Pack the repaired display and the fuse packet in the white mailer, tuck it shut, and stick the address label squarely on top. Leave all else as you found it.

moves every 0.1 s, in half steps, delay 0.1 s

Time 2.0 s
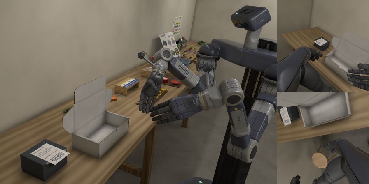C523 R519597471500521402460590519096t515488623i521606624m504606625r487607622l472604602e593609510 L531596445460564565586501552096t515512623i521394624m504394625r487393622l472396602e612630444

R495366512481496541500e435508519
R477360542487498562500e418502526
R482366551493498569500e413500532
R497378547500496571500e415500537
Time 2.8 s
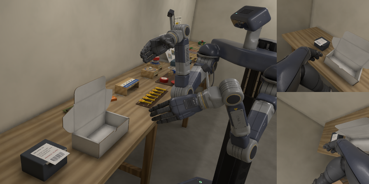C523 R521548480497514401405530508096t515488623i521606624m504606625r487607622l472604602e563610523 L531596445460564565586501552096t515512623i521394624m504394625r487393622l472396602e612630444

R543474506525492557500e434496561
R544494500530490554500e439496564
R541512496533490549500e444496566
R536530494534490544500e453496566
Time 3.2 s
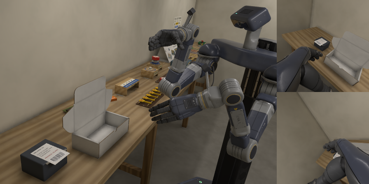C523 R530544480493533406401486502096t515488623i521606624m504606625r487607622l472604602e549608535 L531596445460564565586501552096t515512623i521394624m504394625r487393622l472396602e612630444

R529544494536490539500e460496564
R525554493537490535500e463494565
R520562496538490531500e468494563
R515568500539490526500e472494560
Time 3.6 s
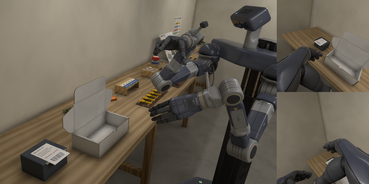C523 R536556478487555417409460488096t515488623i521606624m504606625r487607622l472604602e539606550 L531596445460564565586501552096t515512623i521394624m504394625r487393622l472396602e612630444

R511570503535490521500e479494556
R506572507534492517500e482496553
R503570512533492513500e485496550
R502564514531494512500e488496543
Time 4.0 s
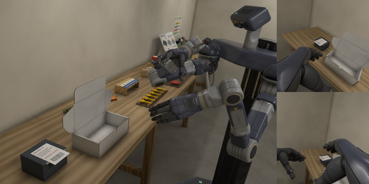C523 R537573480482573434418452470096t515488623i521606624m504606625r487607622l472604602e534605562 L531596445460564565586501552096t515512623i521394624m504394625r487393622l472396602e612630444

R502558514526494509500e491494540
R502552514523494506500e494496535
R502544514518496505500e496496528
R501534512514498504500e497498520
